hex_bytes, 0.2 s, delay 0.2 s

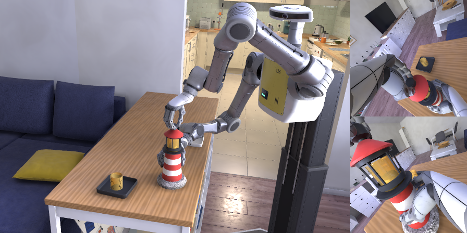R 20 731 1331, 0 47 -88, -100 0 0, 73, tips 11 5 134, 25 93 136, 7 95 136, -12 95 131. L 20 545 1328, 1 100 -1, 83 0 56, 23, tips 15 -29 134, 25 -69 135, 7 -69 135, -11 -65 131. Base. Camera 829, 2 36 93, 100 -4 0

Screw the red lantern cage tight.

8008008008008008007088008008008008008008008008008008008007FB7FE80580F815D36EBC8008008008057F0809800800800800800800800800800
